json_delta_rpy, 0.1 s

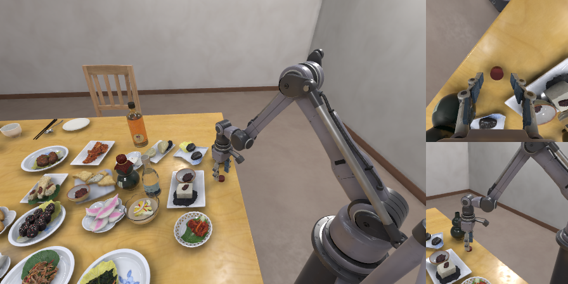R 484 -65 43, 1 0 -100, -3 100 0, 58. Camera 61 418 682, 57 -57 -59, -71 -70 0

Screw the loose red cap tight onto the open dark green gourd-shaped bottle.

{"arm": {"position": {"x": -0.1, "y": 0.0, "z": -3.0}, "grip": 0.41}}
